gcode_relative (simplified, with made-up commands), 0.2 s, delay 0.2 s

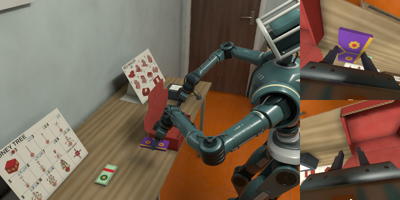R 546 -123 913, 39 0 -92, -1 100 0, 40. L 541 263 924, 41 4 -91, -9 100 0, 69. Base. Camera 129 1234 1763, 35 -79 -49, -92 -39 -3

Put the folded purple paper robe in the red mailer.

T2 G91 G1 X2.9 Y-55.5 Z-3.6 A-0.2 B-0.4 C-1.3 S64.9
